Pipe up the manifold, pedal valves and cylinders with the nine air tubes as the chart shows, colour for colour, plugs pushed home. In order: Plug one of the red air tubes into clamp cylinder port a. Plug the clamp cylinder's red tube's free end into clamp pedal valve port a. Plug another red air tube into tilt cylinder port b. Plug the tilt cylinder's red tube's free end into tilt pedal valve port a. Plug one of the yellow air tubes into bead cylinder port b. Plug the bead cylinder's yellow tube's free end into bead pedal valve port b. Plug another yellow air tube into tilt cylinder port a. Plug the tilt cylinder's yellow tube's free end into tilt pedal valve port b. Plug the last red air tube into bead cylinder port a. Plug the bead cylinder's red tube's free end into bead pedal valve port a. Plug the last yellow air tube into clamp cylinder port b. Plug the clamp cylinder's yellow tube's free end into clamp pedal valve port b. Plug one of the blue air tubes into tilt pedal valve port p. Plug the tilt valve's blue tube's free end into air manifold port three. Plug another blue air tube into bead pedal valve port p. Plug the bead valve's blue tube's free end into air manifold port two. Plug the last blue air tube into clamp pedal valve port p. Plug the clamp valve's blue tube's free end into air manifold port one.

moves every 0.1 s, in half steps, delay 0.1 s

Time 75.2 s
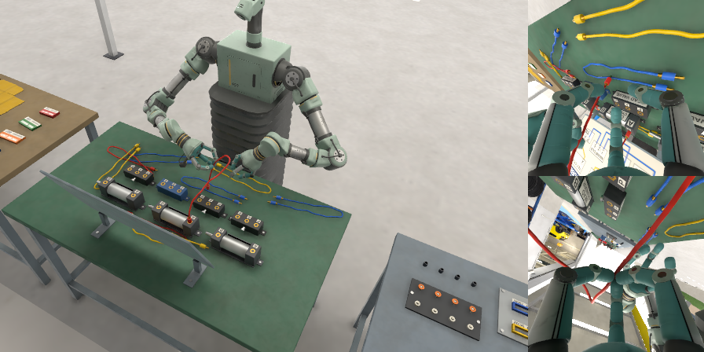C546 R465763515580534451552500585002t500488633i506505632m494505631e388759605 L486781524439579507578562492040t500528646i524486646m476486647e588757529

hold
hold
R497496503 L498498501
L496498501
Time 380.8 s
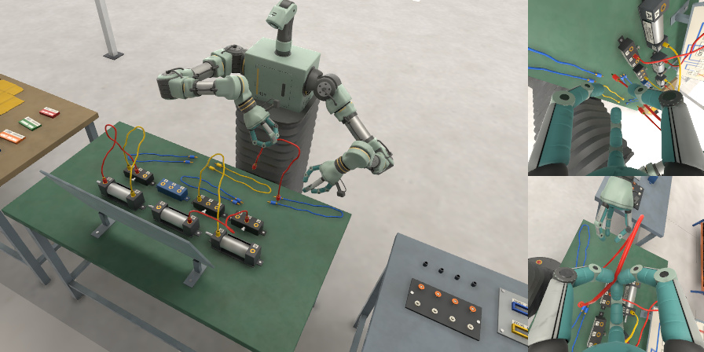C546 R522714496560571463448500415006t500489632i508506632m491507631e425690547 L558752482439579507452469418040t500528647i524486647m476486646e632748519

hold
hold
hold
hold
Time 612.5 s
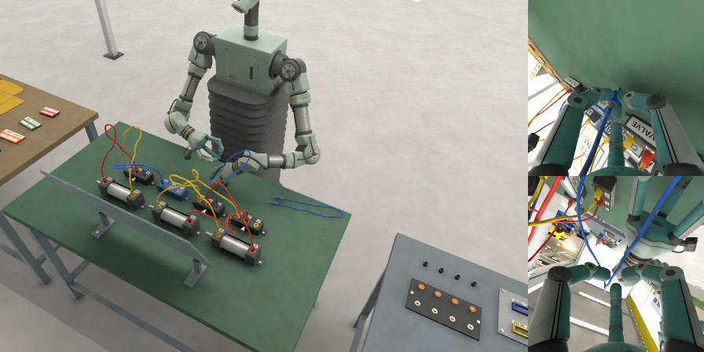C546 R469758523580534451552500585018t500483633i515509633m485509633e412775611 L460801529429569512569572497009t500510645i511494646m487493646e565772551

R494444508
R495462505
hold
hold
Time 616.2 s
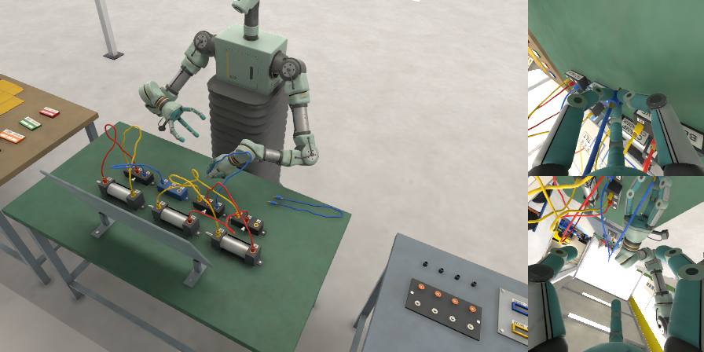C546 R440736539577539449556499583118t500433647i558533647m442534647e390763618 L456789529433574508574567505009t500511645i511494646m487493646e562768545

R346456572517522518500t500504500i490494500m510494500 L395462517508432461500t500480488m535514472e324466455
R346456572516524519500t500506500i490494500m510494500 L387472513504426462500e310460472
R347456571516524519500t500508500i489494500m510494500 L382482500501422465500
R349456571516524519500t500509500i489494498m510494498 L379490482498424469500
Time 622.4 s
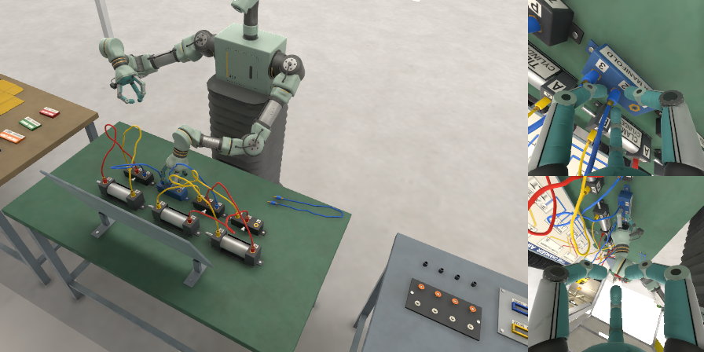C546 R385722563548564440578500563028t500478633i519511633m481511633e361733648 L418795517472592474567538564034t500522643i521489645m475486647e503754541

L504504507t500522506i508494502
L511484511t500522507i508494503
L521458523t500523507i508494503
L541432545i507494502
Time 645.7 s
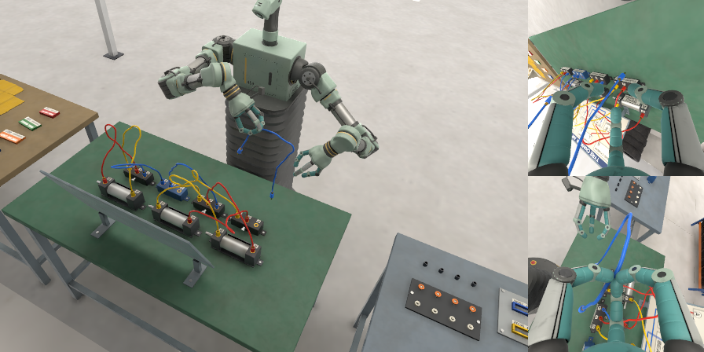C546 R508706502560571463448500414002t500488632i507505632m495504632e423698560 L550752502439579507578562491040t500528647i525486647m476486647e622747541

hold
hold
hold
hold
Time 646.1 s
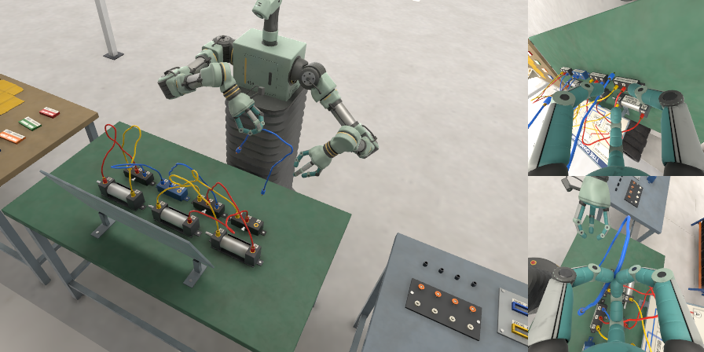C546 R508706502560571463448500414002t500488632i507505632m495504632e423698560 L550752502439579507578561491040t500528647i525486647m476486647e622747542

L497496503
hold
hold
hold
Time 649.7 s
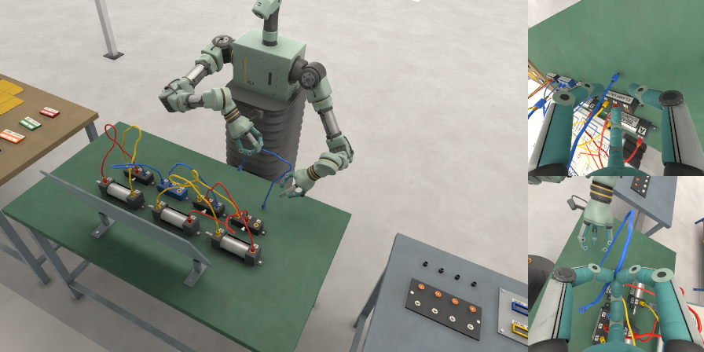C546 R508730502560571463448500414002t500488632i507505632m495504632e421715563 L539781500439579507578561491040t500528647i525486647m476486647e602770550

hold
hold
hold
hold
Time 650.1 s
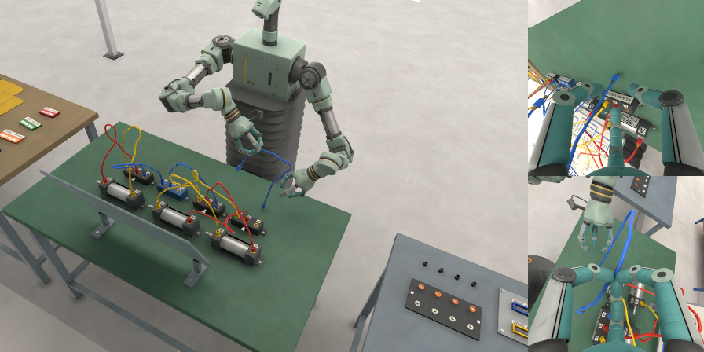C546 R508730502560571463448500414002t500488632i507505632m495504632e421715563 L539781500439579507578561491040t500528647i525486647m476486647e602770550

hold
hold
hold
hold
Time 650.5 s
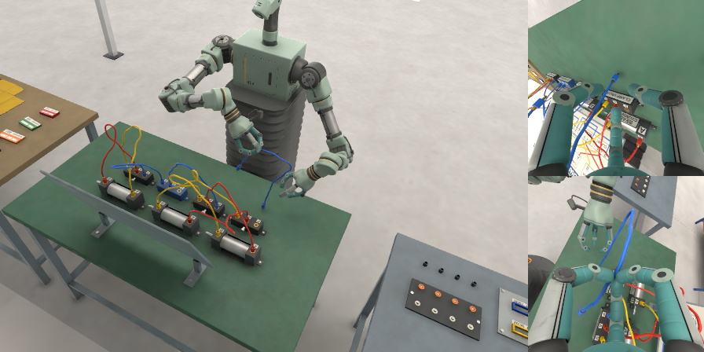C546 R508730502560571463448500414002t500488632i507505632m495504632e421715563 L539781500439579507578561491040t500528647i525486647m476486647e602770550

hold
hold
hold
hold
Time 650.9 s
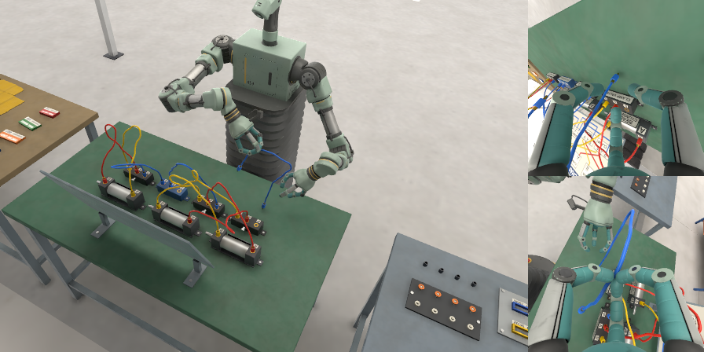C546 R508730502560571463448500414002t500488632i507505632m495504632e421715563 L539781500439579507578561491040t500528647i525486647m476486647e602770550

hold
hold
L479516498499512502500
L458536491500524506500
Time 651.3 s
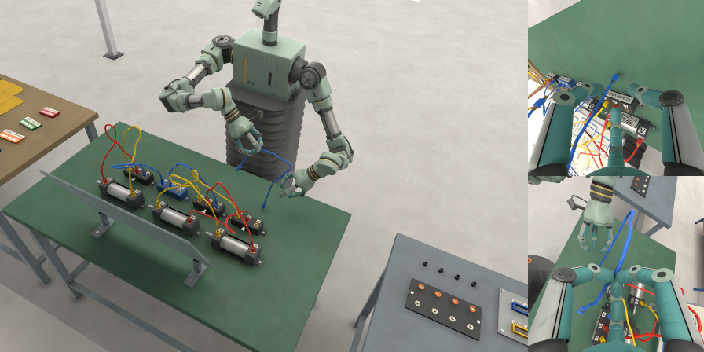C546 R508730502560571463448500414002t500488632i507505632m495504632e421715563 L539781500439579507578561491040t500528647i525486647m476486647e602770550

L436558485499536511500
L421570485499540513500e393526474
L421572493499534511500e390530487
L426570504500524508500e399532501
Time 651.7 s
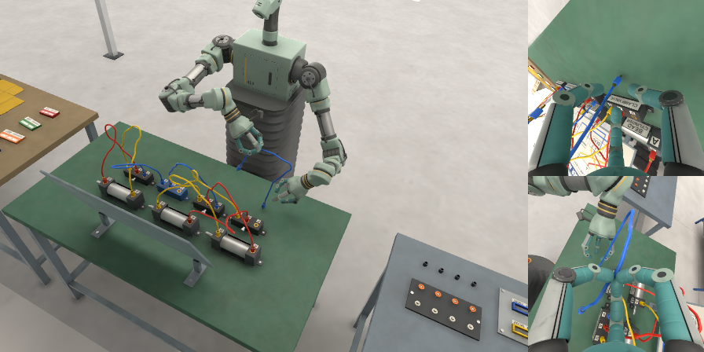C546 R508730502560571463448500414002t500488632i507505632m495504632e421715563 L531789498437576517573565480040t500528647i525486647m476486647e592773547

L439560513e416530513
L451550518e431526519
L468532513
hold
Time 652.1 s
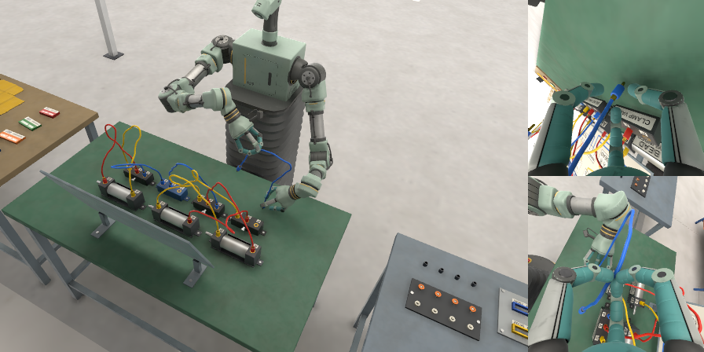C546 R508730502560571463448500414002t500488632i507505632m495504632e421715563 L521799498437574524568568472040t500528647i525486647m476486647e578778549

L493504504
hold
hold
hold
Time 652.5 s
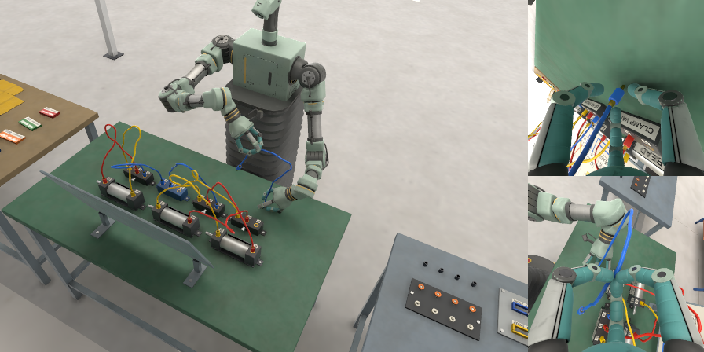C546 R508730502560571463448500414002t500488632i507505632m495504632e421715563 L519802499437574524568568472040t500528647i525486647m476486647e575779550

hold
hold
hold
hold
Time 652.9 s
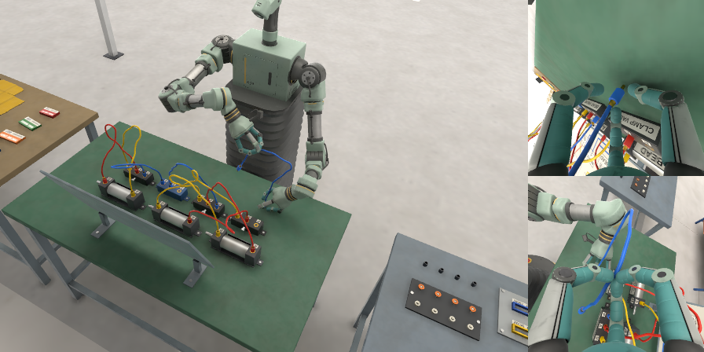C546 R508730502560571463448500414002t500488632i507505632m495504632e421715563 L519802499437574523568568472040t500528647i525486647m476486647e575779550

hold
hold
L502498506t500495500i495503500m505503500
L502498508
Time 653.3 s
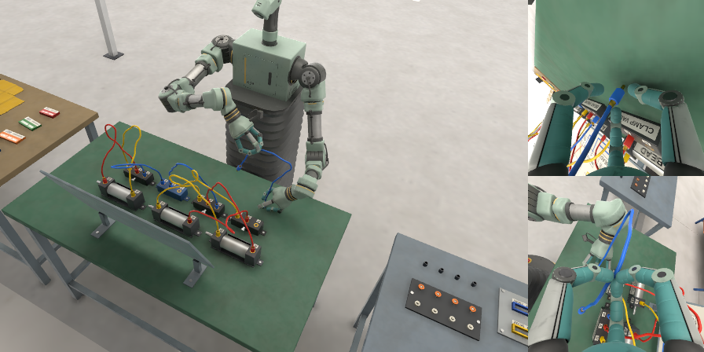C546 R508730502560571463448500414002t500488632i507505632m495504632e421715563 L519802499437574523568568472040t500528647i525486647m476486647e575779550

Lt500495500i495503500m505503500
Lt500495500i495503500m505503500
Lt500495500i495503500m505503500
Lt500495500i495503500m505503500
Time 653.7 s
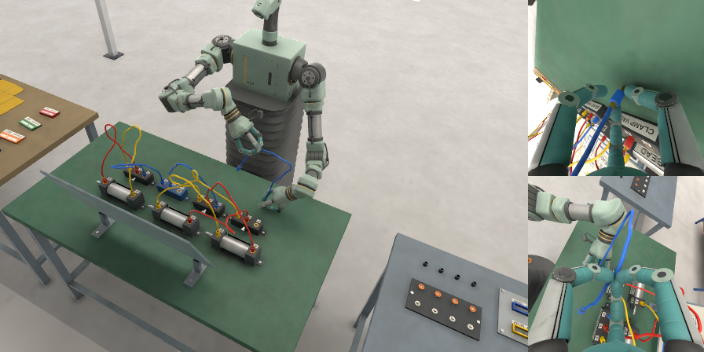C546 R508730502560571463448500414002t500488632i507505632m495504632e421715563 L519802500437574523568568472028t500522647i519489647m481489647e576779551

Lt500495500i495503500m505503500
Lt500495500i495503500m505503500
Lt500495500i495503499m505503499
Lt500499500i497502499m503501499
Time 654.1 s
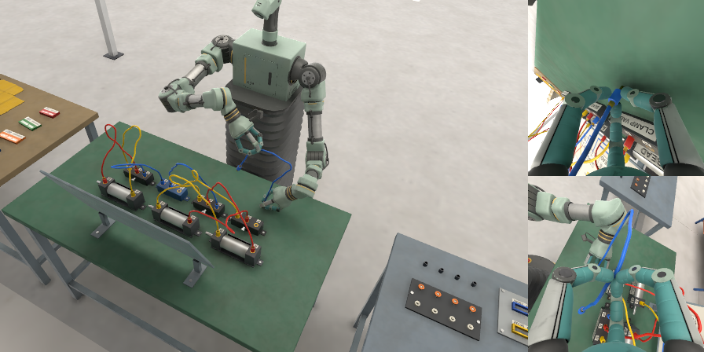C546 R508730502560571463448500414002t500488632i507505632m495504632e421715563 L519802500437574523568568472016t500516647i514492647m486492647e576779551

Lt500490494i485509490m515509490
Lt500479487i473515479m527516479
Lt500473482i466519471m534519471
Li468517473
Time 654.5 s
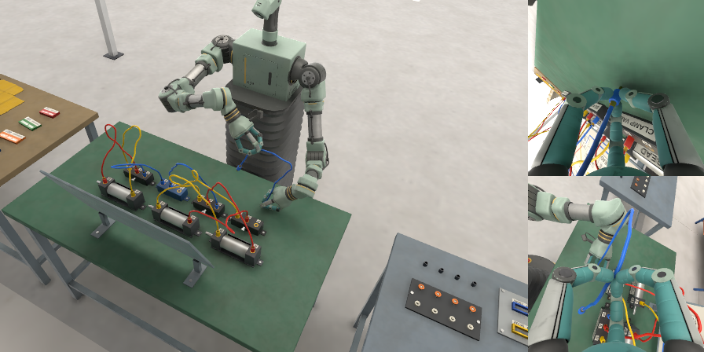C546 R508730502560571463448500414002t500488632i507505632m495504632e421715563 L519802500437574523568568472011t500513646i512494646m488494646e576779551

Lt500476484i468517474m533517473
hold
hold
R484496511493508491500 L499470504
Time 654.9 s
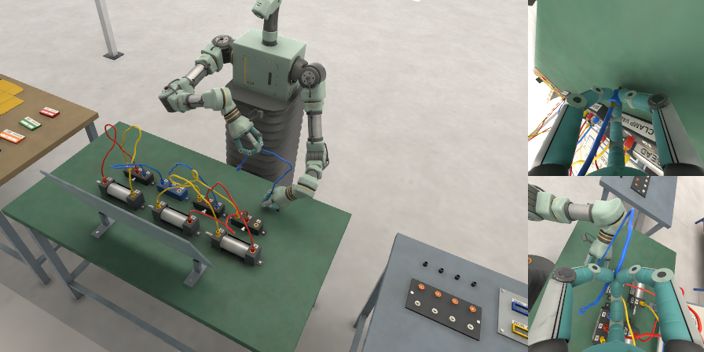C546 R508730502560571463448500414002t500488632i507505632m495504632e421715563 L519802500437574523568568472010t500512645i512494646m488494646e576779551

R468494519485516483500 L498442501499498498500
R446492531476526473500 L494406487498494492500e535460445
R435488541470530467500e436604584 L487390466498486484500e526444420
R429488544469532463500 L473410433498470469500e493436407
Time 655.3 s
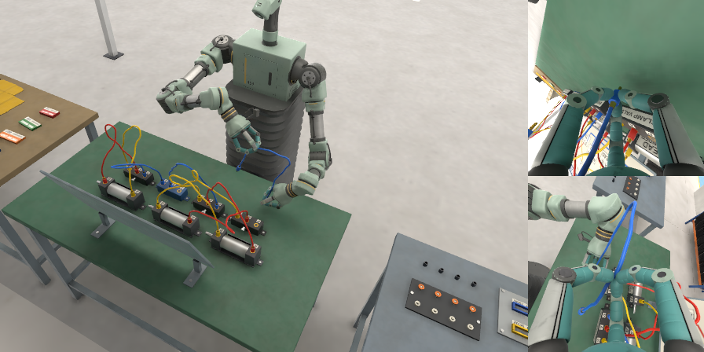C546 R505730504562564455442498418002t500488632i507505632m495504632e416721567 L519796499437575522569567473010t500512645i512494646m488494646e580777547

R433490541468532461500 L465444402497456459500e455436405
R443490534474526466500 L458476387494448456500e425444417
R456492527478520473500 L461492388492448457500e413454435
R472494518 L468500407490456465500
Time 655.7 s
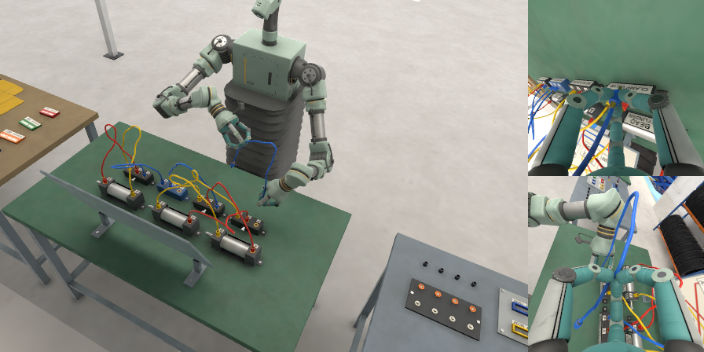C546 R495728509564545437430498428002t500488632i507505632m495504632e408738582 L515785488447584513582554484010t500512645i512494646m488494646e576767533

R487496512492506492500 L476502430491466474500
R496496507 L486500458493478483500t500477485i467516473
hold
hold
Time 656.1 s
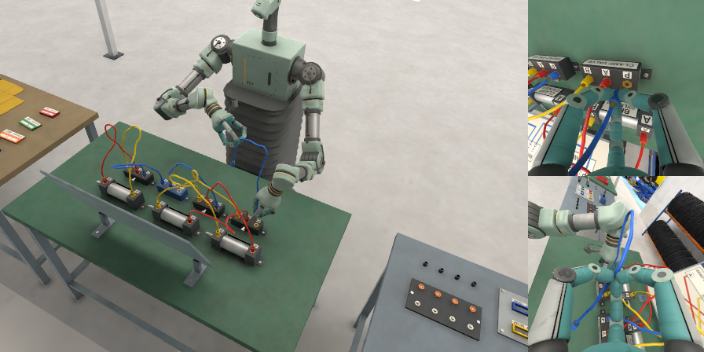C546 R490727511563534430426500433002t500488632i507505632m495504632e407744588 L511786473462593499593538503010t500512645i512494646m488494646e566763527

hold
hold
hold
Li467516474m534517472
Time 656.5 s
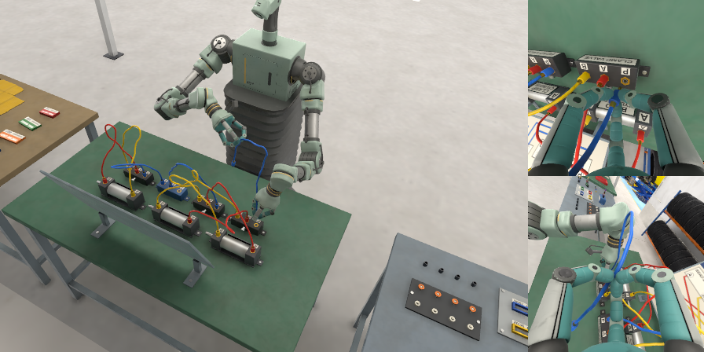C546 R491727511563534430425500433002t500488632i507505632m495504632e406745588 L510786471465594496593535505010t500512645i511494645m488494646e565762526

hold
R502498501
hold
hold
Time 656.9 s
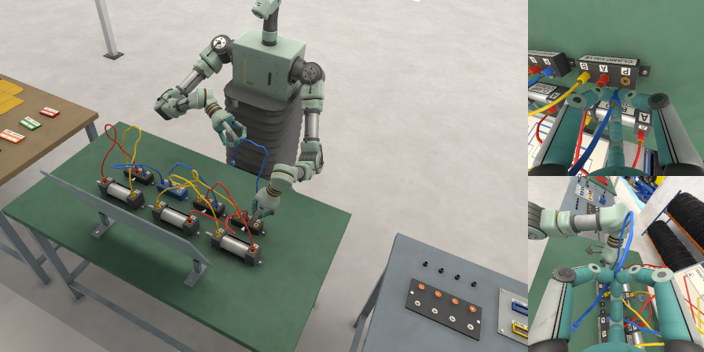C546 R490727511563534430425500433002t500488632i507505632m495504632e406745588 L510786471465594496593535505010t500512645i511494646m489494646e565762526

hold
hold
hold
hold
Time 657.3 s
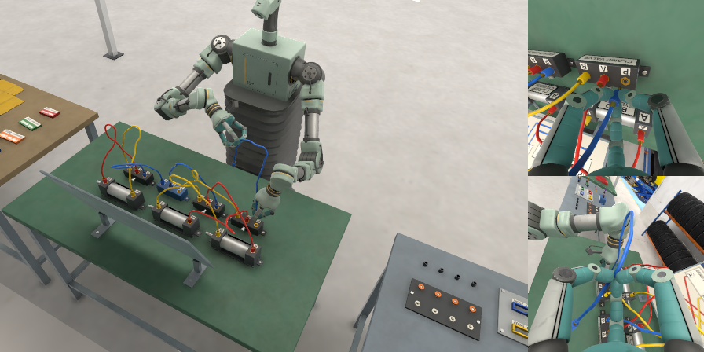C546 R491727511563534430426500433002t500488632i507505632m495504632e407745588 L510786471465594496593535505010t500512645i511494646m489494646e565762526

hold
hold
hold
hold
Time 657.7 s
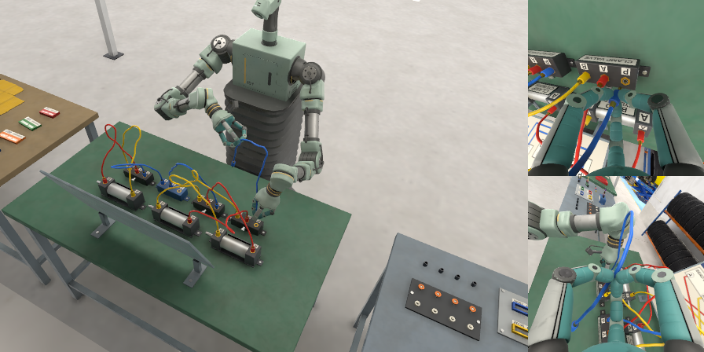C546 R491727511563534430426500433002t500488632i507505632m495504632e407745588 L510786471465594496593535505010t500512645i511494646m489494646e565762526

hold
L499514498502500499500
L501528496
L501534496i466515474m534516472
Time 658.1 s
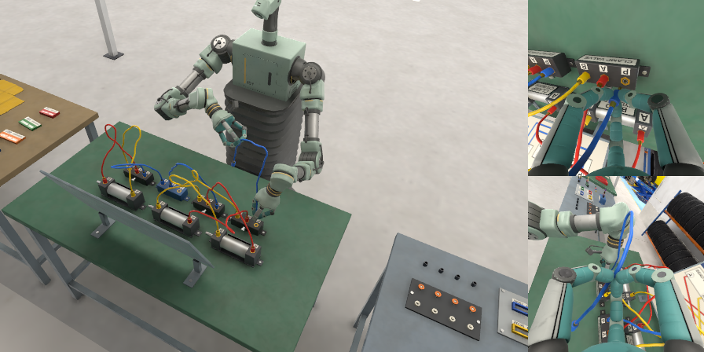C546 R491727511563534430426500433002t500488632i507505632m495504632e407745588 L510786471465594497593535505010t500512645i511494646m489494646e565762526

L501528498502500499500
L500520500
L501514502
L501512504
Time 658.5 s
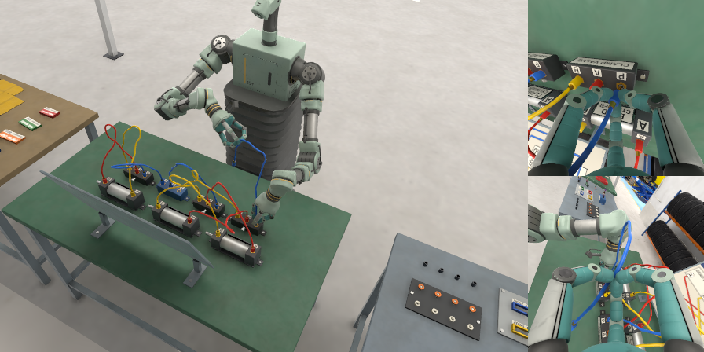C546 R491727511563534430426500433002t500488632i507505632m495504632e407745588 L511792470465594498594535506010t500512645i511493646m489493646e564764528

L501510504
hold
hold
hold
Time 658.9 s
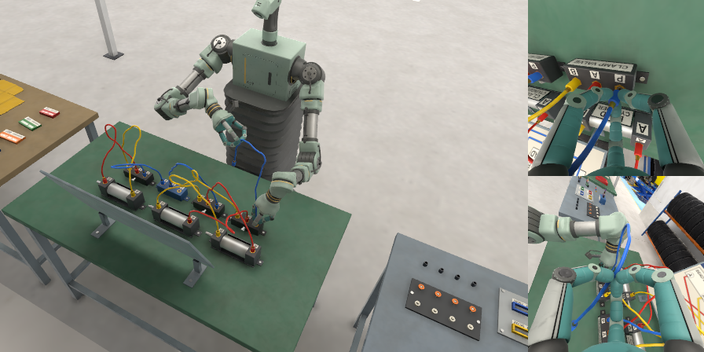C546 R491727511563534430426500433002t500488632i507505632m495504632e407745588 L511793470465594498594535506010t500512644i511493646m489493646e563764528

Lt500478487i466515473
L501504502
L501510504
L501516504e486508508
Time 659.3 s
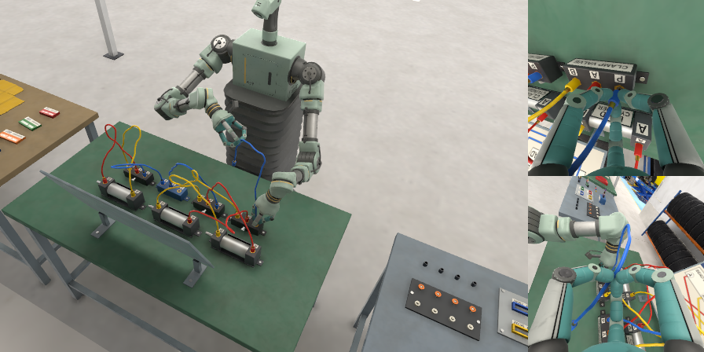C546 R491727511563534430426500433002t500488632i507505632m495504632e407745588 L511794470465594498594535506010t500512644i511493646m489493646e563764528

L501520504e486508510
L501522504
L503526503
L503530503
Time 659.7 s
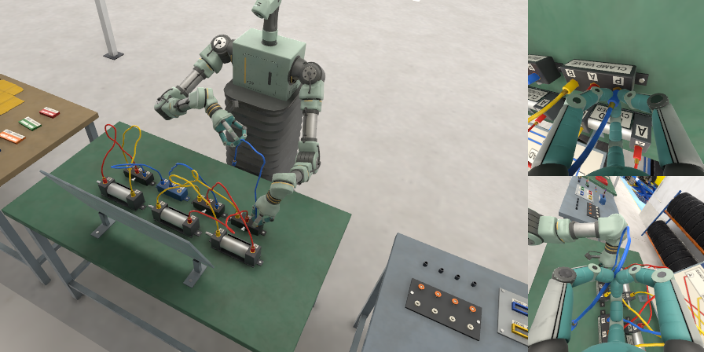C546 R491727511563534430426500433002t500488632i507505633m495504632e407745588 L511795470465594498593535506009t500511644i511492646m489492646e562765529

L503532503
L503528503t500478485i468520473m532520472
L501528504
L501528504
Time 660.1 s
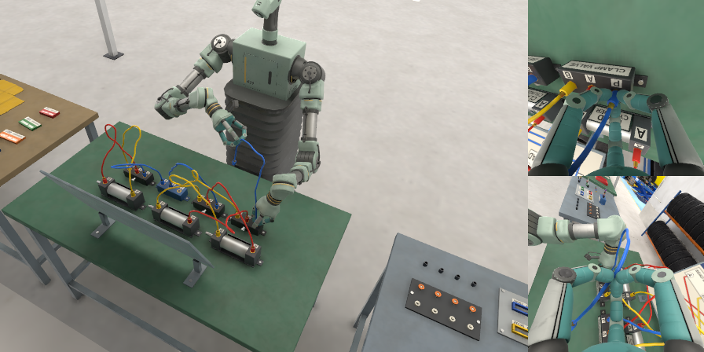C546 R491727512563534430426500433002t500488632i507505633m495504632e407745588 L511796470464593497593536506009t500510644i511491646m489492646e562766530

hold
hold
hold
hold
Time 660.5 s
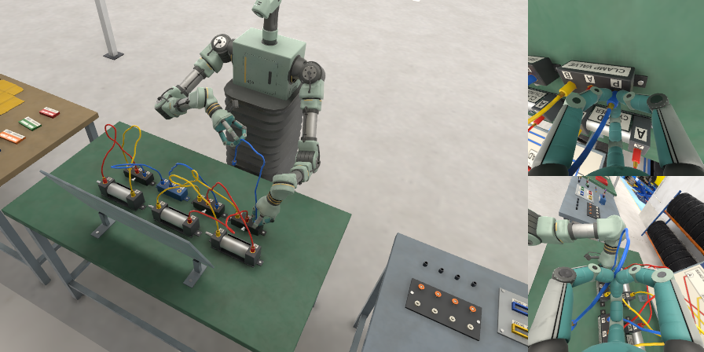C546 R491727511563534430426500433002t500488632i507505633m495504632e407745588 L511796470464593497593536506009t500509643i511492646m489492646e562766530

L502524506
L502522506t500480487m532520473
L502520508
hold
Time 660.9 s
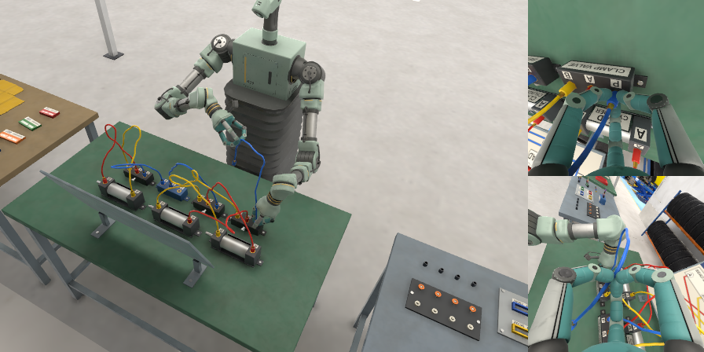C546 R491727511563534430425500433002t500488632i507505633m495504632e407745588 L511797470464593497593536506009t500509643i511492646m489492646e562766530

L504524507
L504526507
hold
hold
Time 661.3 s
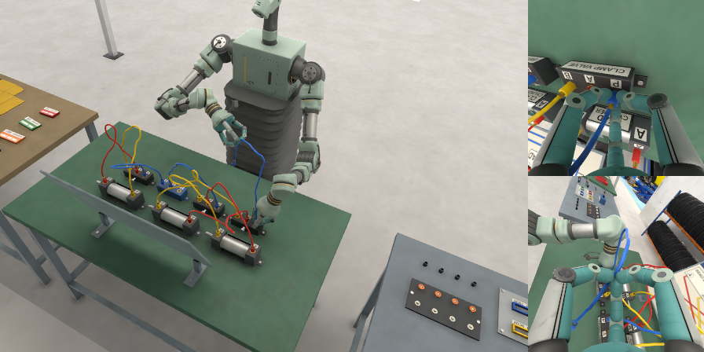C546 R491727511563534430425500433002t500488632i507505633m495504632e407745588 L511797470464593497593536506009t500509643i511492646m489492646e563766530

hold
hold
hold
R514516492500494500500 L502512508t500485491i475516482m526516482
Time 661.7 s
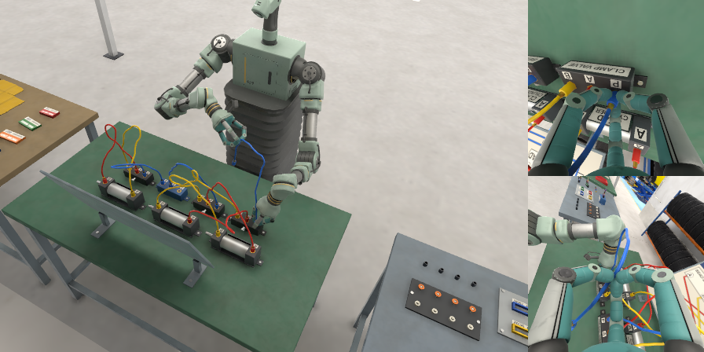C546 R491727511563534430426500433002t500488632i507505633m495504632e407745588 L511797470464593497593536505009t500509643i511492646m489492646e563766530

R527534484500488500500 L502498508t500495497i490506495m510506495
R541554476502482499500 L502496508t500501500i501500500m500500501
R550562472500478500500 L504494507t500502500i502499500m499499500
R555568472500476500500 L510474508t500503500i502499500m498499499
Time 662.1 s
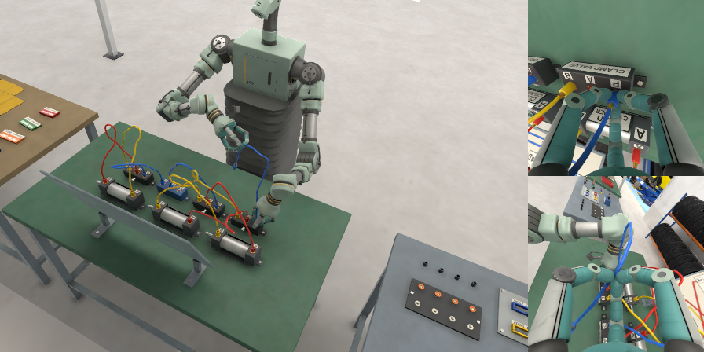C546 R495733508567534434430500429002t500488632i507505633m495504632e409747587 L512796470465594498593535506012t500510643i513491646m486491647e563766530

R554570471500474500500 L523448508t500504501i503499500m498499499
R554572471500474500500 L545422506501500502500t500513502i510495500m491496499
R550570472498476501500 L569406508502500508500t500513502i510496500m490495499
R542562478498482501500 L596408517505500517500t500511502m493497500
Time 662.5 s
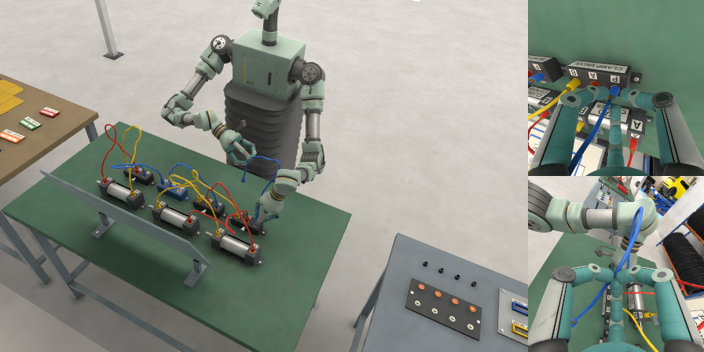C546 R502743504575534443439500421002t500488632i507505632m495504632e414750585 L514791471465594498593535506022t500516644i516489646m483489646e567764528

R531552483500486500500 L610418532508502523500e639464499
R520542490 L584446570507508527500t500503501
R512536497500494500500 L538470608504514528500
R506532500 L490496636501518527500e554550576
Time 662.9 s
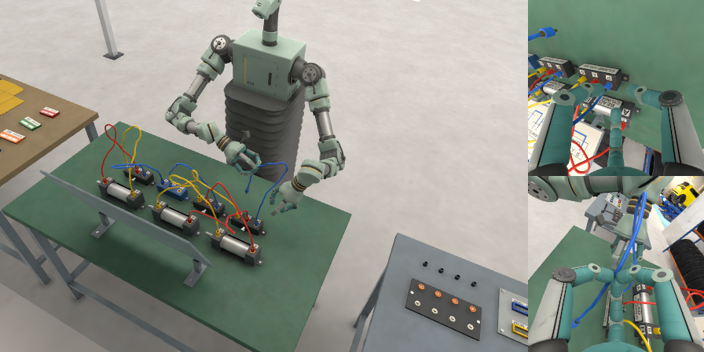C546 R509753500580534450447500415002t500488632i507505632m495504632e419752583 L530778477454589501589546506039t500527646i524486646m476486646e587759528

R501530502 L463508645498520523500e521564583
R499530502 L453516638497518519500
R499530502 L455516622497516518500
R501532502 L465514597497512513500
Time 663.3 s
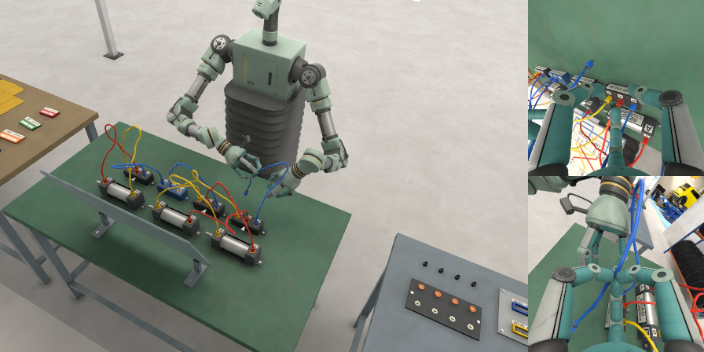C546 R509758500580534451448500415002t500488632i507505632m495504632e420754584 L526778496444583504583556497040t500528646i524486646m476486646e594767540

R502530501 L475510573497510511500
R501522502 L484504546
hold
L495498512
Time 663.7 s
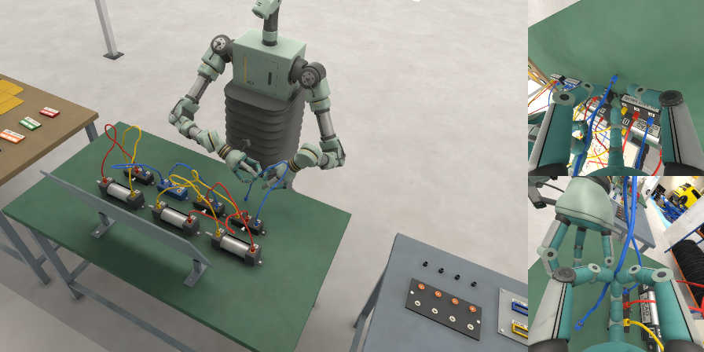C546 R510763500580534451448500415002t500488632i507505632m495504632e421756585 L521781509439579506579561491040t500528646i524486646m476486646e594774549

hold
hold
hold
hold
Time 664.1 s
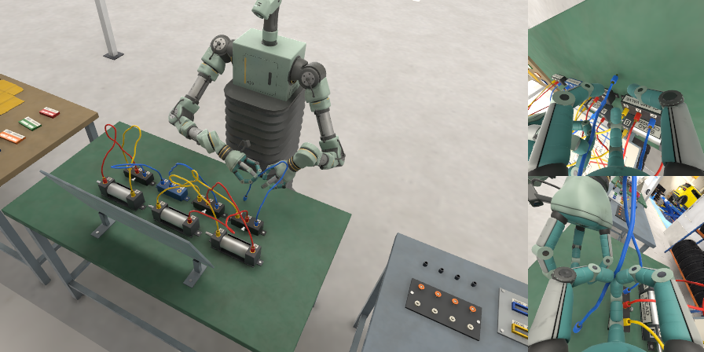C546 R509764500580534451448500415002t500488632i507505632m495504632e421756585 L520781510439579507578561491040t500528646i524486646m476486646e594774550

hold
hold
hold
hold
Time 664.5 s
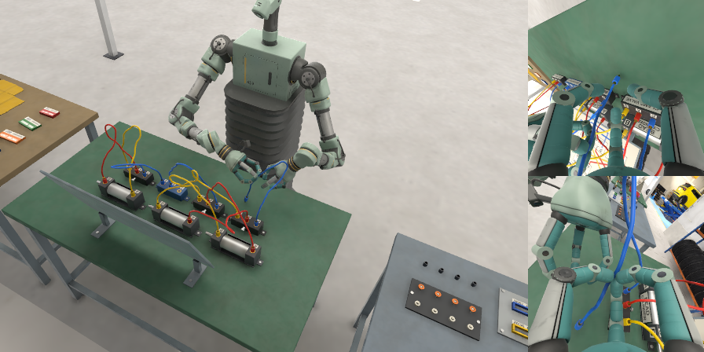C546 R509764500580534451448500415002t500488632i507505632m495504632e421756585 L520781510439579507578561491040t500528646i524486646m476486646e594774550

hold
hold
hold
hold
